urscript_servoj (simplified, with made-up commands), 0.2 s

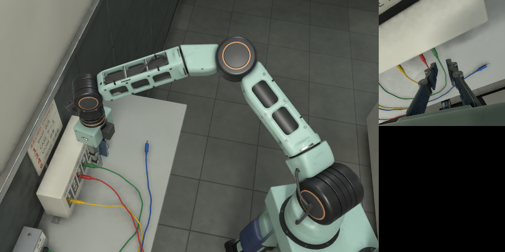R joints -113 -65 -114 79 -60 73 33, 531 -315 106, 1 0 -100, -52 -85 0, 26. Torso joints 436. Base. Camera 455 337 1123, -16 -57 -81, -98 19 6
servoj([-1.9698, -1.1395, -1.9938, 1.3717, -1.0454, 1.2789, 0.5790])
rq_move(208)
set_torso([0.436])
set_base([0.000, 0.000, 0.0000])

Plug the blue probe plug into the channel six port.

servoj([-1.9256, -1.0996, -2.0069, 1.4368, -1.0188, 1.2571, 0.7359])
set_base([0.000, 0.000, 0.0001])
